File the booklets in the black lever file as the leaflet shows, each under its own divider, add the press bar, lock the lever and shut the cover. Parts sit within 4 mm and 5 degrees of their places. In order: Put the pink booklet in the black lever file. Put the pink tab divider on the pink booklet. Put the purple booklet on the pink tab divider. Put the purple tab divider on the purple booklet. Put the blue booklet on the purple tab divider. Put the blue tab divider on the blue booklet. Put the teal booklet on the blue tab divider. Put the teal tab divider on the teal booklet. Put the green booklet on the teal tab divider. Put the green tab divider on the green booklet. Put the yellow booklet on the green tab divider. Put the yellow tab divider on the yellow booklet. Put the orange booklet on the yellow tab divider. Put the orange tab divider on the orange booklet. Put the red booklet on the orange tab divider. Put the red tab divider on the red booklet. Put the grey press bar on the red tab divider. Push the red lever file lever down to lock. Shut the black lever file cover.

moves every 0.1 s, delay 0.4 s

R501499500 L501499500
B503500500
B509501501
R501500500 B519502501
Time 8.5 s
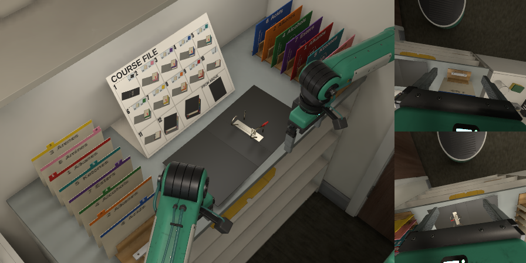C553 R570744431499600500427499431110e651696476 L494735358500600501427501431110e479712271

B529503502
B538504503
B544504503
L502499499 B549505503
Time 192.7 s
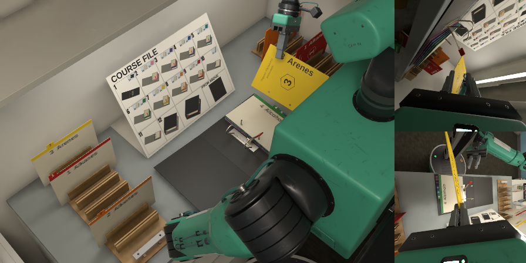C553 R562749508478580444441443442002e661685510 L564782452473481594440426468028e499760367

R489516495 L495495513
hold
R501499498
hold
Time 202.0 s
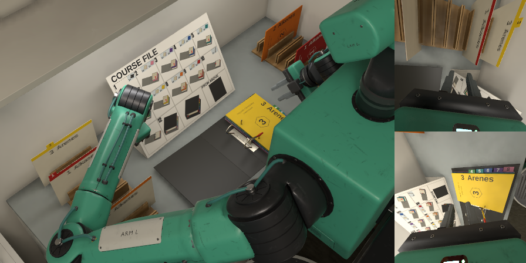C553 R563770494443578526556559442028e672684504 L446759442478596519433471568030e440718340

R504498500504492503500 L456501520495498503500
R504499499503495502500 L468501514497499503500
R502498498502497501500 L483500507
L495499501500500501500
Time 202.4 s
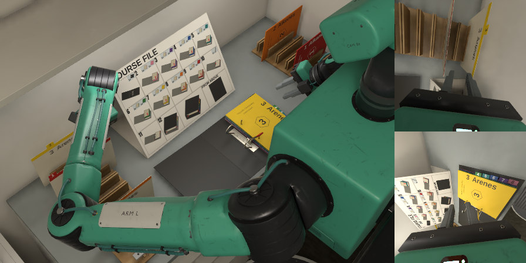C553 R567769495433571522562569464028e680679499 L420760455474596508432476569030e440711358

L500499499500500501500
hold
L501502499
L499510497
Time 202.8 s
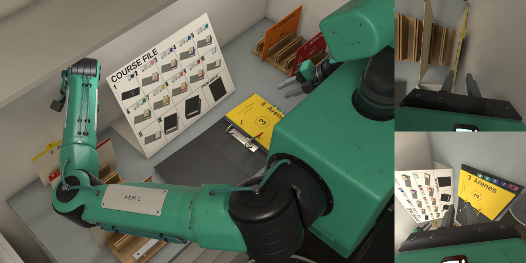C553 R568769495431569520563571469028e681678498 L411761459472596505432477569030e441709365

L498519495500501500500
L497524494
L497525495
L497523496
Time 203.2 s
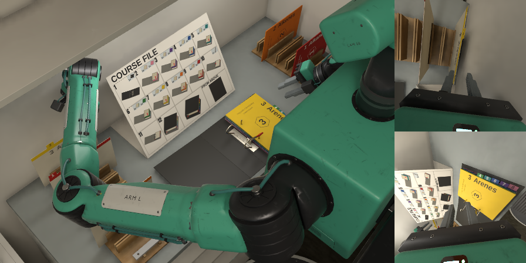C553 R568769495431569520563571469028e681678498 L411762460471596505432476569030e442709365

L498518495500500500482
L503511492496500496500
L507503489491500491492
L510498489489500489500
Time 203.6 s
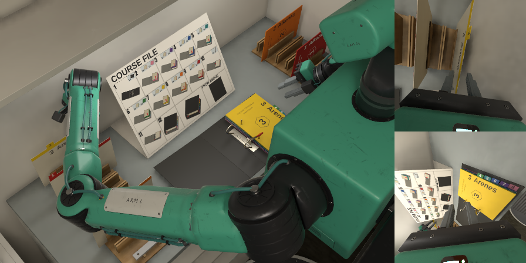C553 R568769495431569520563571469028e681678498 L410772458471596505432476570030e443713364

L511498489489500490500
L506499493493500493500
L500499498
hold
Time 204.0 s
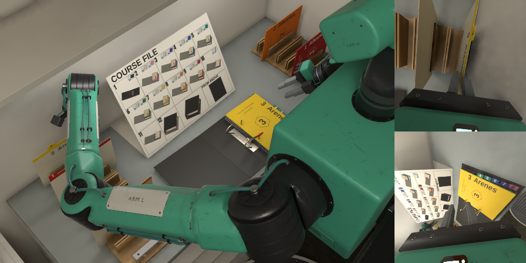C553 R568769495431569520563571469028e681678498 L412775455481598495431491571010e445713368

L499499499500500501490
hold
L500499499500500500500
hold
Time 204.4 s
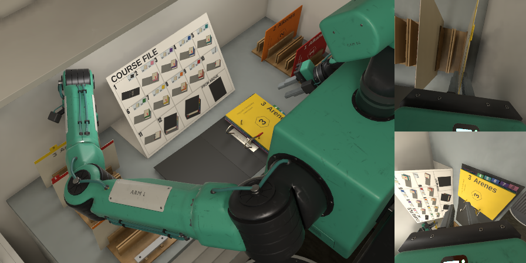C553 R568769495431569520563571469028e681678498 L413776454487598488430500572010e445713371

hold
hold
hold
hold
L501496498
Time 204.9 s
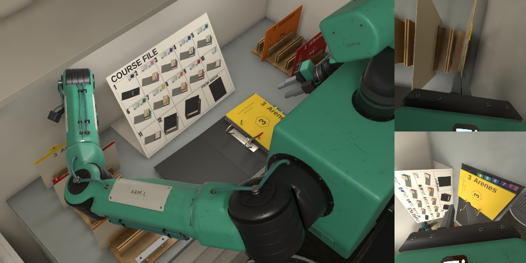C553 R568769495431569520563571469028e681678498 L413775454487598488431499572000e446712371

L501482498
L501466497502500501500
L504452494504499504500e486484484
L507447491507499507500e484485474
L512450486513500512500e483489461
R500499498501500500500 L516455482518500517500e486497451
R500498495506498500500 L519458479520500519500e489498450
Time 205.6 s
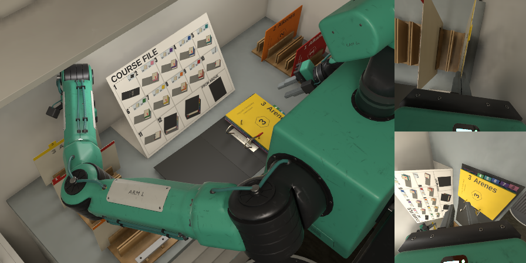C553 R568769495431569520563571469028e681678498 L413769454486598489431498572000e444710369

R500498491511495501500 L522459479519501518500e493499455
R499497488516493501500 L532465480513503512500e496498469
R499497485521491501500 L545472480506504506500
R499496483524490501500 L556482482497506499500
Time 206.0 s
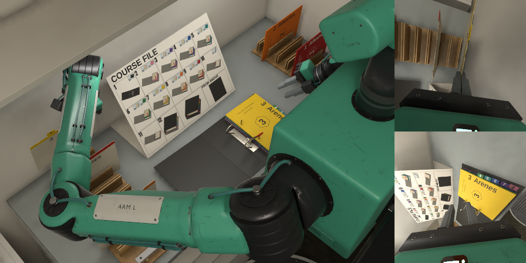C553 R568769495431569521563572470028e681678498 L419746448466594509434469568000e436706348

R499495482525489501500 L563488483491507494500
R498494482525489501500 L566492485488508491500e498488523
R499494481525489501500 L567493486487509490500e493470526
R499494481525489501500e488515506 L566495489488511491500e493457531
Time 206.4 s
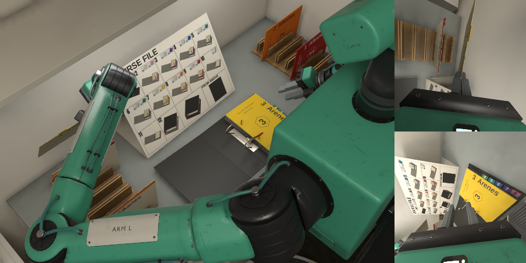C553 R567768489427562530564577497028e679682499 L434732439453585525443449565000e434705339

R499494480525489501500 L568498493488513492500e496452539
R498494481525489501500 L566503501488516494500e502453548
R499495480525489501500 L564507509489519495500e510471553
R499495480525489501500 L562512519491521496500e519492558
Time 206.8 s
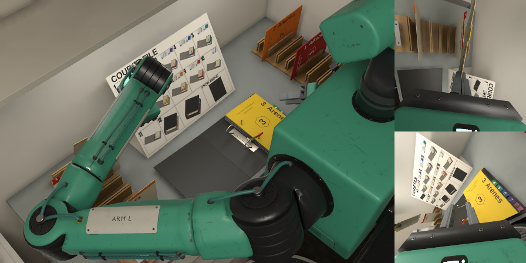C553 R566766483422550538562573530028e676686500 L458729434465592517446465577000e433699346

R499495479525489501500 L559516526492523497500
R498494479525489501500 L556518530493525498500
R499494478525489501500 L555518530494525499500
R499495478525489501500 L554518530495525499500
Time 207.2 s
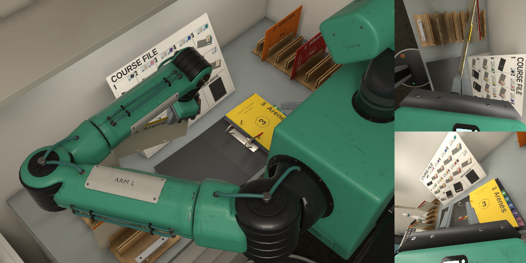C553 R566763474415533540552553567028e671695502 L488731435476597508466484593000e436682371

R498495479523490501500 L553518530495524499500
R494496483519491501500 L551519532496520499500
R490498489515493500500e488507504 L547519533497514499500
R483499496509496500500 L536516529499507499500
